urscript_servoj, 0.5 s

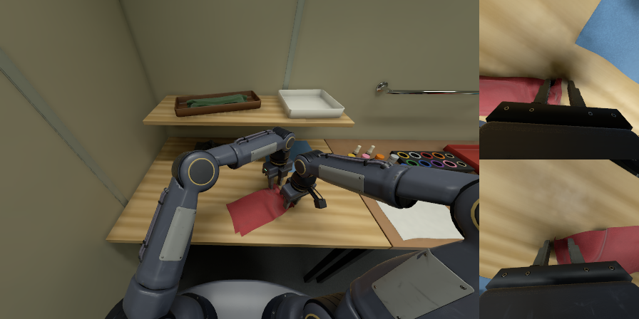R joints -10 12 0 113 -23 56 -3, 395 -196 14, 6 3 -100, -43 90 0, 34. L joints -31 64 22 52 -29 84 -102, 488 -153 14, -8 -4 -100, 43 -90 0, 34. Torso joints 308. Base. Head 0 42. Camera 56 -1 549, 74 0 -67, 0 -100 0
servoj([-0.1754, 0.2131, -0.0086, 1.9783, -0.3946, 0.9819, -0.0606]) # right
rq_move(176) # right
servoj([-0.5445, 1.1109, 0.3875, 0.9089, -0.5109, 1.4702, -1.7741]) # left
rq_move(176) # left
set_torso([0.308])
set_base([0.000, 0.000, 0.0000])
set_head([-0.0012, 0.7347])

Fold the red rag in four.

servoj([-0.1837, 0.1740, 0.0098, 1.9296, -0.3730, 1.0719, -0.1232]) # right
servoj([-0.5631, 1.0725, 0.3830, 0.8871, -0.4987, 1.5198, -1.7306]) # left
set_base([0.000, 0.000, -0.0003])
set_head([-0.0012, 0.7361])
